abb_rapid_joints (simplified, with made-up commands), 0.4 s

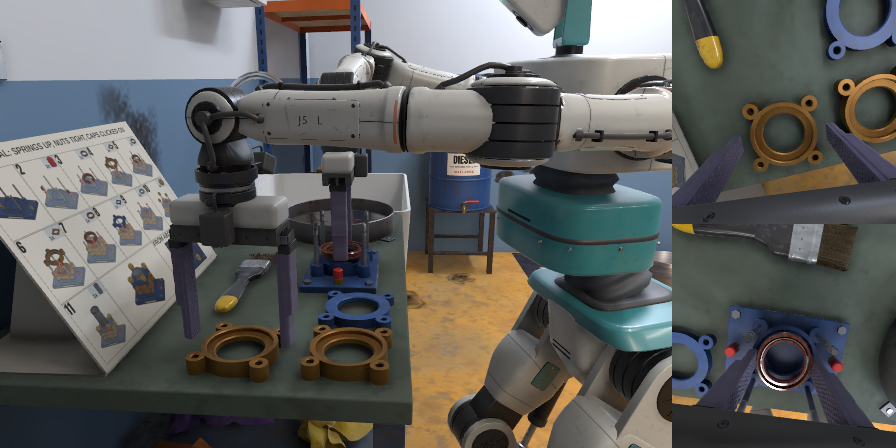R joints 107 13 -104 88 -73 81 86, 452 -14 52, -1 0 -100, -25 -97 0, 73. L joints 94 24 -93 48 93 -91 -87, 623 244 37, 0 0 -100, -93 36 0, 114. Torso joints 303. Base. Camera 583 832 331, -13 -95 -27, -99 15 -2
T_ROB_R: MoveAbsJ [107.1,12.8,-104.0,88.4,-72.5,80.8,86.5], v10, fine, tool0;
T_ROB_R: g_MoveTo 73.5;
T_ROB_L: MoveAbsJ [94.0,23.8,-93.0,48.2,93.5,-91.3,-87.1], v10, fine, tool0;
T_ROB_L: g_MoveTo 114.1;
Set_torso [303.2];
Set_base [0.0,0.0,0.0];

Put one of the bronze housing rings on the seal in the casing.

T_ROB_R: MoveAbsJ [106.5,12.8,-104.4,88.6,-73.1,80.1,86.7], v20, fine, tool0;
T_ROB_R: g_MoveTo 73.0;
T_ROB_L: MoveAbsJ [92.6,24.2,-94.4,48.8,93.9,-88.9,-86.6], v60, fine, tool0;
Set_base [0.2,0.1,0.0];
